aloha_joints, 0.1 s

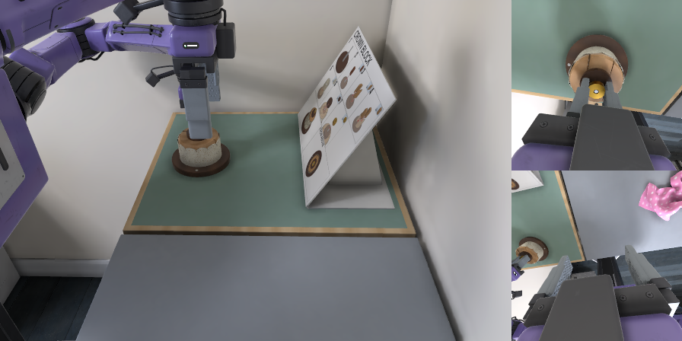R joints 140 1 62 61 104 120 -170, 489 16 343, 0 0 -100, 0 -100 0, 94. L joints 144 90 43 122 -47 -118 71, 398 388 101, 0 0 -100, 0 -100 0, 27. Torso joints 657. Base. Camera 582 -494 614, -4 80 -59, 100 3 -3
[2.513, 1.578, 0.744, 2.122, -0.820, -2.060, 1.246, 0.29, 2.446, 0.024, 1.090, 1.071, 1.811, 2.090, -2.969, 1.00, 0.657, 0.000, 0.000, 0.000]

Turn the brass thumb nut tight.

[2.517, 1.578, 0.740, 2.124, -0.821, -2.060, 0.602, 0.16, 2.446, 0.024, 1.090, 1.072, 1.811, 2.090, -2.968, 1.00, 0.657, 0.000, 0.000, 0.000]
